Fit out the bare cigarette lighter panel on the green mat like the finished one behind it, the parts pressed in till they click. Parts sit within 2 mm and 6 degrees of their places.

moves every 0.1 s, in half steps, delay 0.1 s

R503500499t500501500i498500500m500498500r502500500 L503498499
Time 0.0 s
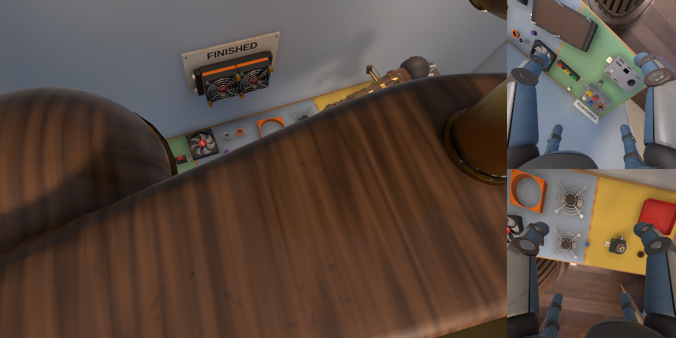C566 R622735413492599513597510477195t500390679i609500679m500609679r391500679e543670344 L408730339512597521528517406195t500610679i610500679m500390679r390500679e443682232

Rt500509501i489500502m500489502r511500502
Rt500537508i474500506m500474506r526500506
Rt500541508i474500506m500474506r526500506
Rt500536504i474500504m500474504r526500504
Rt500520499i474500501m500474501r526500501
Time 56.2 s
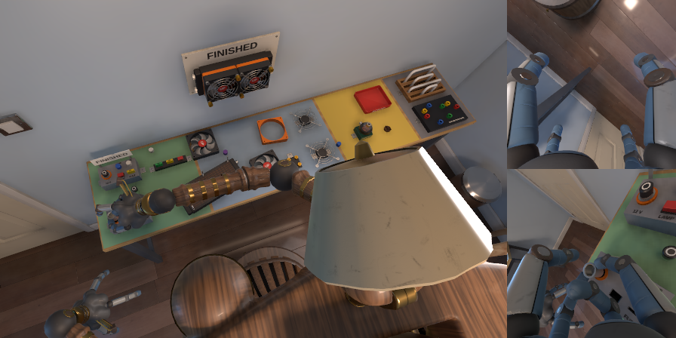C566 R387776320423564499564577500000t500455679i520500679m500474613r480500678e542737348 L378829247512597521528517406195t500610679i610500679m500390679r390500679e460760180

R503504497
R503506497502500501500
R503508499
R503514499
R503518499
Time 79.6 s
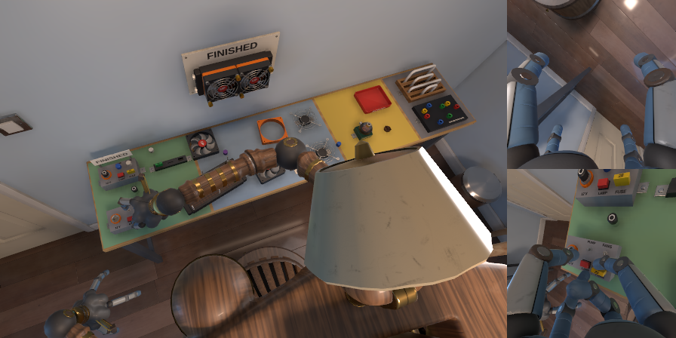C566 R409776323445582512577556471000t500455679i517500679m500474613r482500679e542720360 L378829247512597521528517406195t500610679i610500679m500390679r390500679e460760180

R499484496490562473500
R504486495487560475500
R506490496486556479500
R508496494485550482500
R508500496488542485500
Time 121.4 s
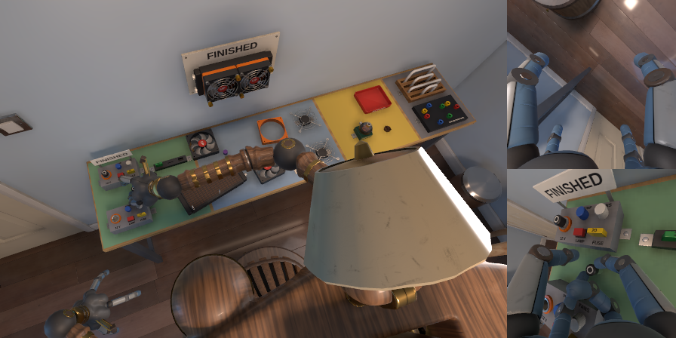C566 R398789351436573522569568476000t500455679i520500679m500474613r480500679e544721361 L378829247512597521528517406195t500610679i610500679m500390679r390500679e460760180

Ri496500498r504501498
hold
hold
R497476489
R492452479
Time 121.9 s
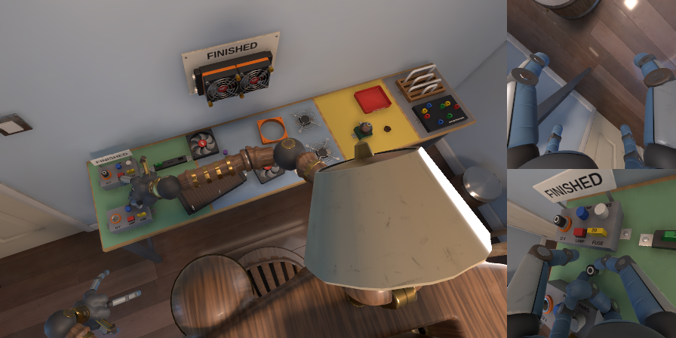C566 R398789351436573522569568476000t500455679i520501679m500474613r480501679e544721361 L378829247512597521528517406195t500610679i610500679m500390679r390500679e460760180

R485434461
R478428444
R474434431
R473446424
R475466422e449478462
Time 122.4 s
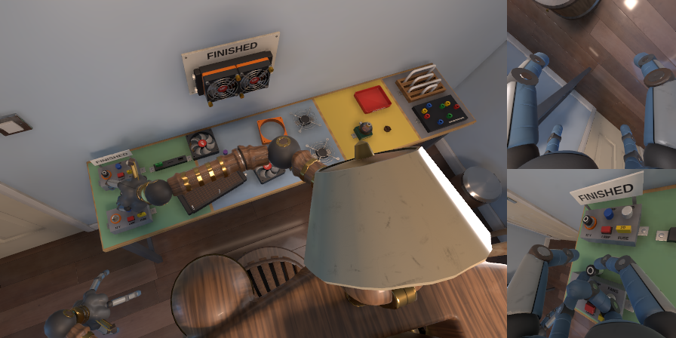C566 R393773339435573522569568476000t500455679i520501679m500474613r480501679e537714358 L378829247512597521528517406195t500610679i610500679m500390679r390500679e460760180

R478486427e458484463
R484504440e466500463
R490514454
R497518472
R501514485
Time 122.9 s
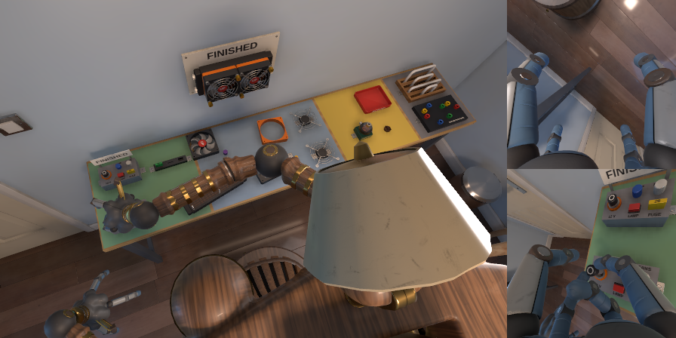C566 R387771321436573523569568476000t500455679i520501679m500474613r480501679e527712349 L378829247512597521528517406195t500610679i610500679m500390679r390500679e460760180

R503508492
hold
hold
hold
R503502499
R503508499497500501500
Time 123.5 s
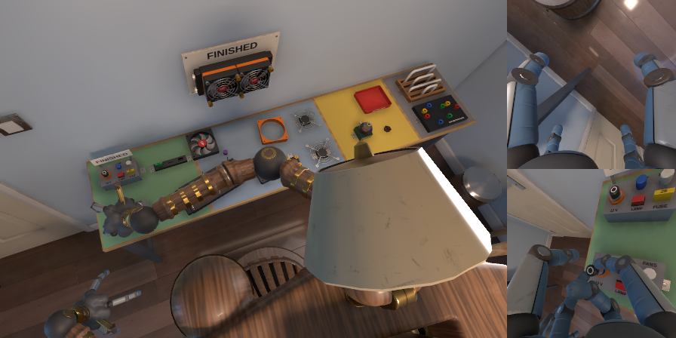C566 R386773319436573522569568476000t500455679i520501679m500474613r480501679e526713348 L378829247512597521528517406195t500610679i610500679m500390679r390500679e460760180

R503510499
R503510499
R503516499
R503522497
R503520497
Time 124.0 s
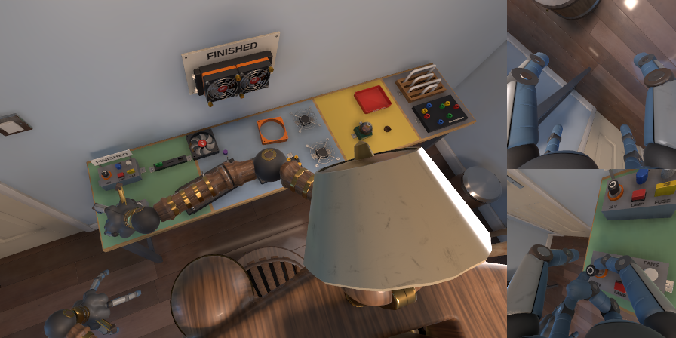C566 R386777319435573522569568475000t500455679i520501679m500474613r480501679e527715347 L378829247512597521528517406195t500610679i610500679m500390679r390500679e460760180

R503514499
R503506499
hold
R503498499
hold
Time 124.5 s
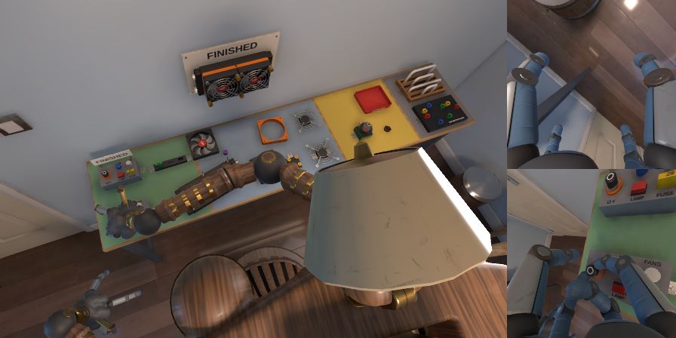C566 R386780319435573522569568475000t500455679i520500679m500474613r480501679e527717347 L378829247512597521528517406195t500610679i610500679m500390679r390500679e460760180

Ri509500500r490500500
Ri511500500r489500500
Ri511500500r489500500
Ri505500500r495500500
Ri500500501r501500500
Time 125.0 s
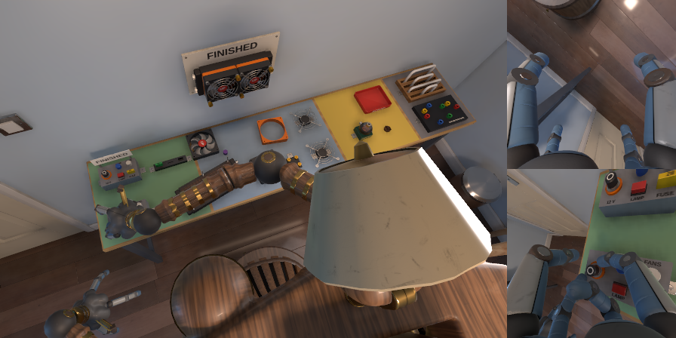C566 R386780319435573522569568475000t500455679i529500678m500474613r471501678e527717347 L378829247512597521528517406195t500610679i610500679m500390679r390500679e460760180

Ri498500500r503499500
Ri497500500
hold
hold
hold
R504486499499500496500
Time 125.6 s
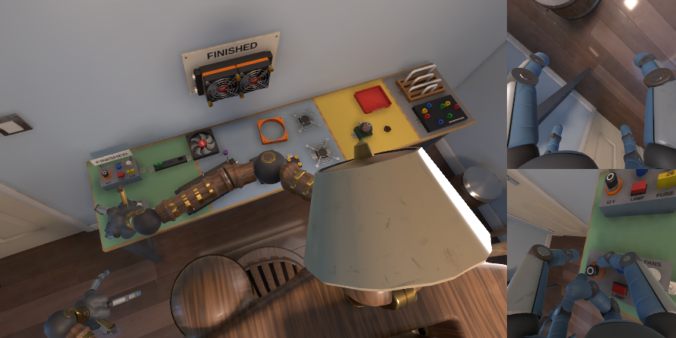C566 R386780319435573522569568475000t500455679i527500678m500474613r472500678e527717347 L378829247512597521528517406195t500610679i610500679m500390679r390500679e460760180

R505474497499500491500
R505472497498500487500
R505480497495500484500
R503482499496500486500
R503488497497500491500
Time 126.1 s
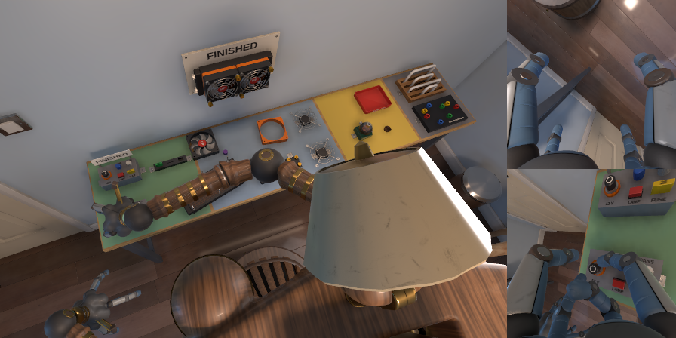C566 R387775319443580519576560473000t500455679i527500678m500474613r472500678e524712346 L378829247512597521528517406195t500610679i610500679m500390679r390500679e460760180

R503492497
hold
hold
Ri489500500r511500500
hold
Ri489500500r511500500
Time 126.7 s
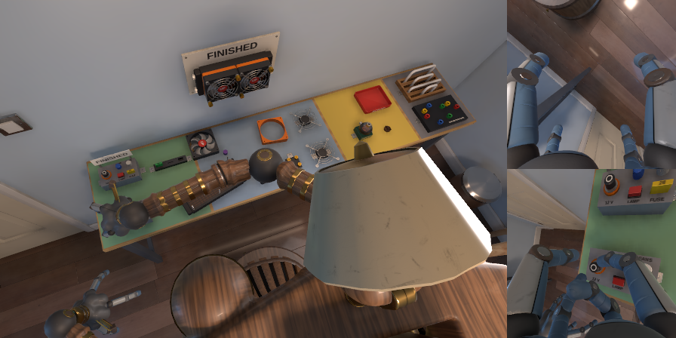C566 R387775319446582519577557473000t500455679i526500679m500474613r474500679e523710345 L378829247512597521528517406195t500610679i610500679m500390679r390500679e460760180

Ri489500499r511500499
Rr509500499
Ri495500500r506500500
hold
hold
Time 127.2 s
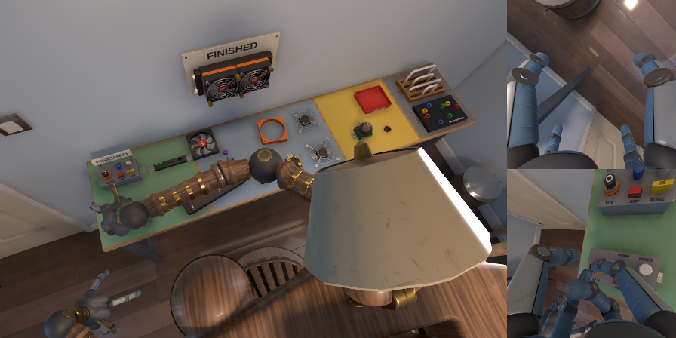C566 R387775319446582519577557473000t500455679i511500679m500474613r489500679e523710345 L378829247512597521528517406195t500610679i610500679m500390679r390500679e460760180

hold
R503504499
R502512501
R502516501
R503518499i499500500
R503524499r499503500
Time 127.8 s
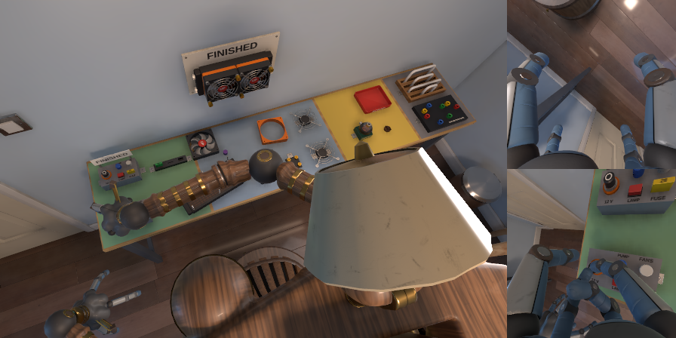C566 R387776319445582519577558473000t500455679i510499679m500474613r491498679e523711345 L378829247512597521528517406195t500610679i610500679m500390679r390500679e460760180

R500528500i498503499r498506500
R497528501i497506499r498510501
R496528499i497509499r498513501
Ri497512499r498516502
R498528499
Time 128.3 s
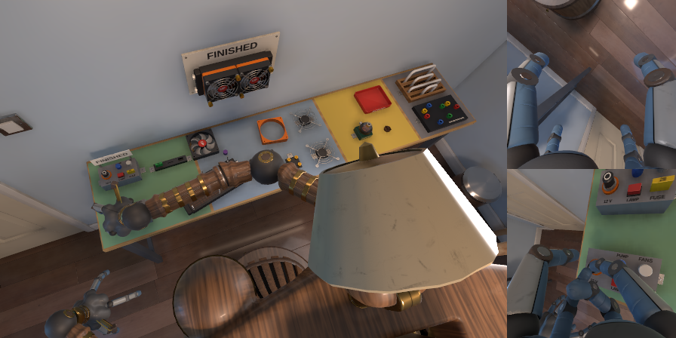C566 R388777319445581519576559473000t500455679i510498679m500474613r490498678e523712344 L379829247512597521528517406195t500610679i610500679m500390679r390500679e460760181

R501522498
R503512499
R503500497
R509488499i499498499r499499500
R523480506i499493499r498495500
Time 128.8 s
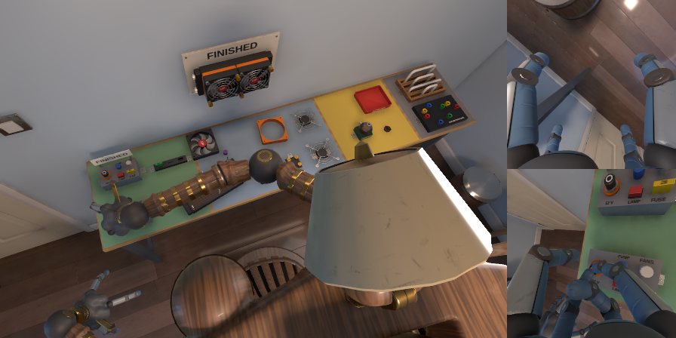C566 R387776319445581519577558473000t500455679i510506679m500474613r491504679e522711345 L378830247512597521528517406195t500610679i610500679m500390679r390500679e460761181

R536476518r498491500
R544486532i501498500r500497500
R546502538r501501500
R535516528i501502500r501503500
R518524514
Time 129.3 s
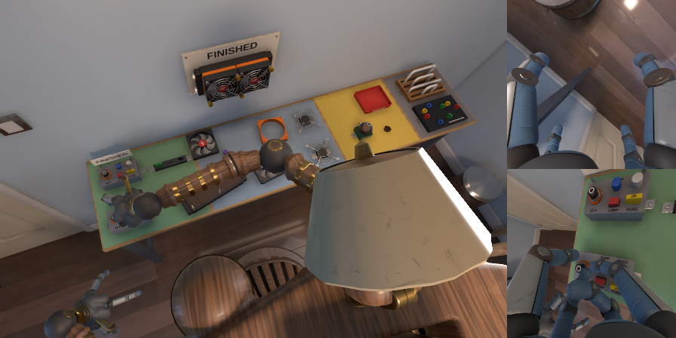C566 R397773327445582519577558473000t500455679i510499678m500474613r490499679e531711354 L378829247512597521528517406195t500610679i610500679m500390679r390500679e461760180

R507522504
R504518501
R503516499
R503518499i500501501
R503520499i498501500r498505501
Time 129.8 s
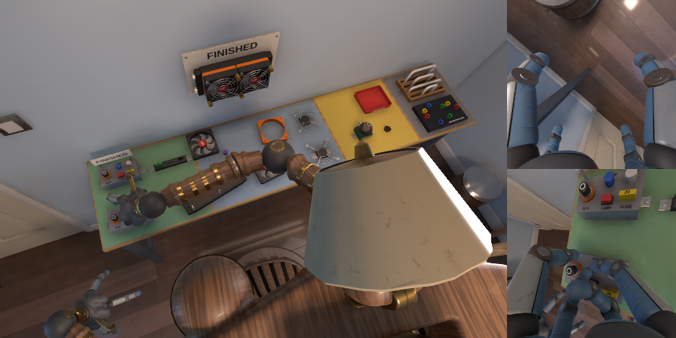C566 R398779328445582519577558473000t500455679i511499679m500474613r492496678e533714355 L378829247512597521528517406195t500610679i610500679m500390679r390500679e460760180

R501522498i497502500r495511503
R500524500i497504500r493517504
R500524500i497506500r492518505
R500526500i497507499r490518505
R500526500r488518506
R501518498
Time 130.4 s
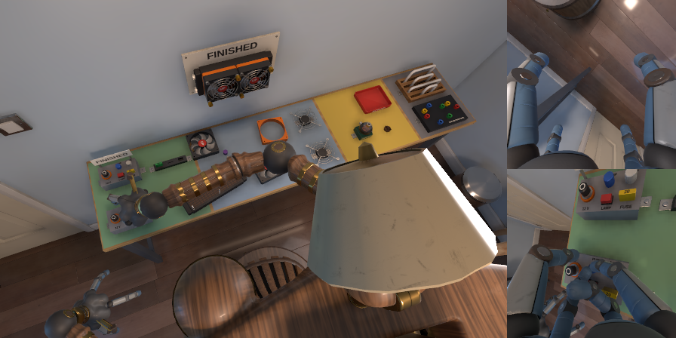C566 R398779328444581519576559473000t500455679i510500680m500474613r492496678e533715354 L378829247512597521528517406195t500610679i610500679m500390679r390500679e460760181

R503508499
R503496497i500499499r498504501
R509484497i501495498r496505501
R528474503i501495499r496505500
R546472513i501499500r498502499
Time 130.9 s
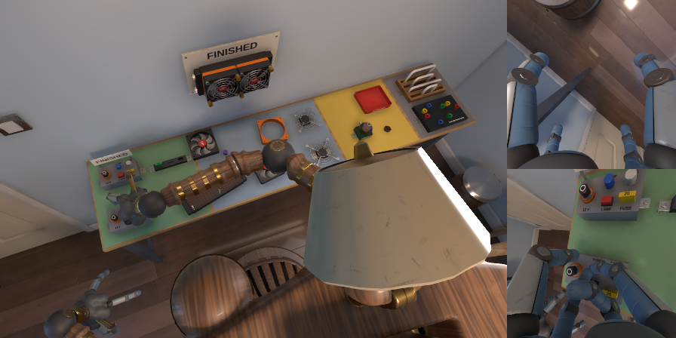C566 R398777328446582519577558473000t500455679i509501678m500474613r490501680e533714355 L378830247512597521528517406195t500610679i610500679m500390679r390500679e460761180

R549492516r501498499e530496529
R538514513r502497500
R521520507
R506518500
R501516498r501499500
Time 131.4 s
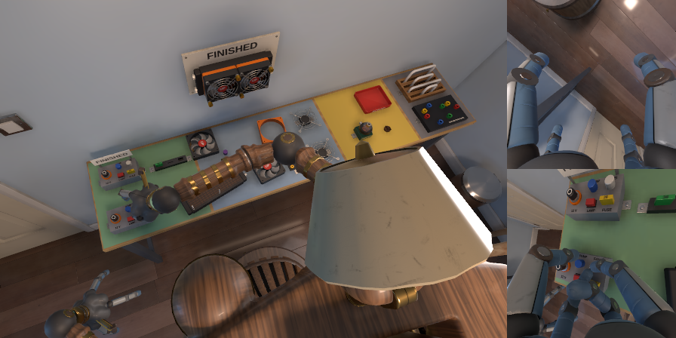C566 R408777332445582519577558473000t500455679i510500678m500474613r489501679e541714362 L378829247512597521528517406195t500610679i610500679m500390679r390500679e460760180

R501518498
R502522501r498502501
R502522501i497501500r495508503
R500524500i496503500r492514504
R500524500i495505499r489518505
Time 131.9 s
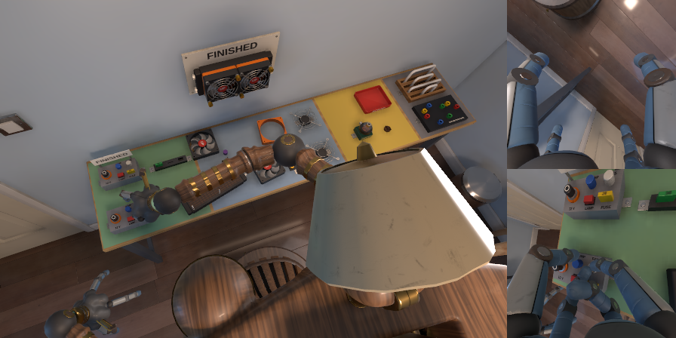C566 R408779332445581519577558473000t500455679i511498679m500474613r493494677e542716361 L378829247512597521528517406195t500610679i610500679m500390679r390500679e460760180

Ri495505499r487518506
Ri496506498r486518507
R501516498
R501506496
R504494495i502498499r498505501
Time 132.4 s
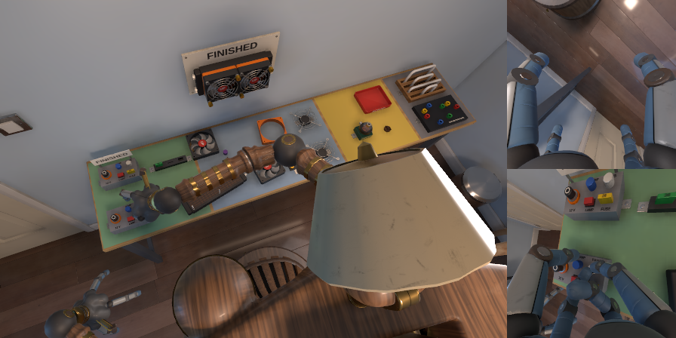C566 R408778332445581519576559473000t500455679i508502679m500474613r491497678e542716362 L378829247512597521528517406195t500610679i610500679m500390679r390500679e460760181

R504484493i503495499r498506501
R504486493r498505500
R503490497i501499501r500501500
Rr501498499
Rr501497500
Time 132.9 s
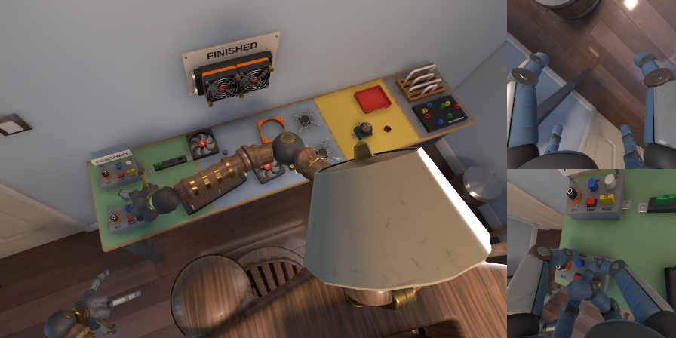C566 R408776332446582519577558473000t500455679i511499679m500474613r489503679e541714362 L378829247512597521528517406195t500610679i610500679m500390679r390500679e460761180

R504496499t500512500i513501501m500514532r487497501
R512482496t500506500i528501500m500562565r472498500
R525468494501500503500t500503500i528501500m500553555r472499500
R545456485503500505500m500547531
R562448478503500509500m500525510
